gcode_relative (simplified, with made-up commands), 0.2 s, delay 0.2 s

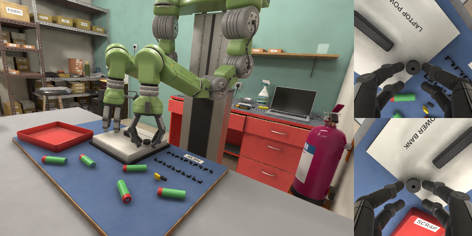R 490 -83 67, 7 -6 -100, 68 73 0, 29, tips 18 -22 147, 18 23 147, -18 23 147, -18 -23 147. L 491 104 67, 7 6 -100, -66 75 0, 28, tips 19 22 147, 18 -22 147, -18 -23 146, -18 23 146. Base. Camera 878 488 314, -78 -55 -28, -59 80 9

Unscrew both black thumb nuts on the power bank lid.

T1 G91 G1 X1.1 Y0.9 Z-0.1 A0.1 B0.0 C4.0 S7.3
T1 M100 (thumb) 0.0 2.5 -1.0
T1 M100 (index) 0.0 -3.0 -1.2
T1 M100 (middle) 0.0 -2.8 -0.9
T1 M100 (ring) 0.0 2.8 -0.9
T2 G91 G1 X-0.3 Y1.4 Z-0.1 A0.0 B0.0 C4.0 S2.4
T2 M100 (thumb) 0.0 -13.3 -4.7
T2 M100 (index) 0.0 16.9 -7.1
T2 M100 (middle) 0.0 17.2 -6.6
T2 M100 (ring) 0.0 -17.3 -6.6
